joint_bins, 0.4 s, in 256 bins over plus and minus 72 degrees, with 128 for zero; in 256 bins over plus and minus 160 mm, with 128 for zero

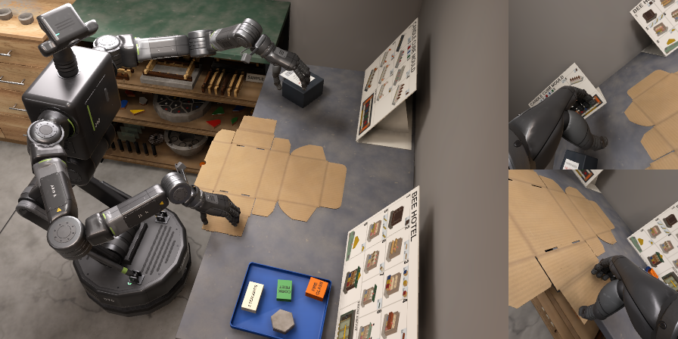R joints 72 55 -67 103 65 -61 22, 542 -229 18, 2 0 -100, 91 42 2, 70, tips 15 4 125, 21 89 125, 4 89 125, -12 90 122, -27 91 108. L joints 87 29 -50 75 46 -79 29, 684 199 224, 25 -2 -97, -97 7 -25, 70, tips 15 -4 125, 21 -89 126, 4 -89 125, -12 -90 122, -27 -91 108. Torso joints 266. Base. Camera 872 -1065 1250, -16 64 -75, 97 23 -2

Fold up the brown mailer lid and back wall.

118 136 129 142 103 144 141 186 128 128 128 128 128 128 128 128 128 128 128 128 128 128 128 139 109 127 102 121 143 121 186 128 128 128 128 128 128 128 128 128 128 128 128 128 128 128 128 128 128 128
